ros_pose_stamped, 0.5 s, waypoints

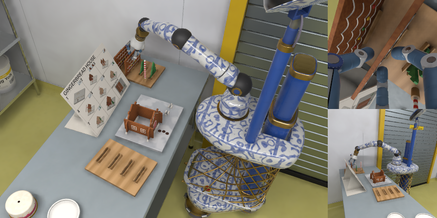R 714 -206 119, 34 -3 -94, -94 6 -34, 29, tips 0 -22 146, 20 12 146, -19 11 146. Base. Camera 9 1124 1313, 23 -63 -74, -93 -38 3
pose: {position: {x: 0.7143, y: -0.2060, z: 0.1186}, orientation: {x: -0.672, y: 0.719, z: -0.129, w: 0.118}}
gripper: {position: 0.0285}
thumb: {thumb_x: 0.0000, thumb_y: -0.0221, thumb_z: 0.1461}
index: {index_x: 0.0200, index_y: 0.0115, index_z: 0.1458}
middle: {middle_x: -0.0188, middle_y: 0.0108, middle_z: 0.1461}
base: {forward: 0.0000, left: 0.0000, turn_left: 0.000}

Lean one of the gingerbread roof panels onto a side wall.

pose: {position: {x: 0.7144, y: -0.2061, z: 0.1188}, orientation: {x: -0.672, y: 0.719, z: -0.129, w: 0.118}}
gripper: {position: 0.0156}
thumb: {thumb_x: 0.0000, thumb_y: -0.0141, thumb_z: 0.1466}
index: {index_x: 0.0145, index_y: 0.0084, index_z: 0.1466}
middle: {middle_x: -0.0125, middle_y: 0.0072, middle_z: 0.1465}
base: {forward: 0.0004, left: 0.0003, turn_left: 0.000}
